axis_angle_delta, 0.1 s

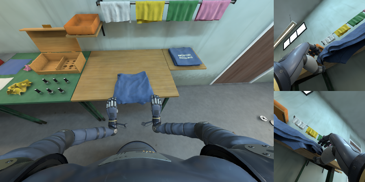R 497 -148 795, 99 0 -17, 17 0 99, 53, tips 15 13 124, 21 82 126, 4 81 125, -13 82 122, -28 84 110. L 495 153 789, 99 0 -17, -17 0 -99, 54, tips 15 -13 124, 21 -82 125, 4 -82 125, -12 -83 122, -27 -85 109. Base. Head -3 54. Camera 123 -3 1443, 58 -3 -81, -5 -100 0

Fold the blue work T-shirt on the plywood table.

right position: 0.0 -0.1 0.0; rotation: -0.61 0.67 -0.43 0.1; gripper: 5.4; index: 0.0 0.0 0.0; middle: 0.0 -0.1 0.0; ring: 0.0 0.0 0.0; little: 0.0 0.0 0.0
left position: 0.0 0.0 0.0; rotation: 0.45 0.76 0.47 0.1; gripper: 5.5; thumb: 0.0 0.0 0.0; index: 0.0 0.0 0.0; middle: 0.0 0.1 0.0; ring: 0.0 0.1 0.0; little: 0.0 0.1 0.0
base: 0.0 0.0 0.0
head: 0.1 0.0
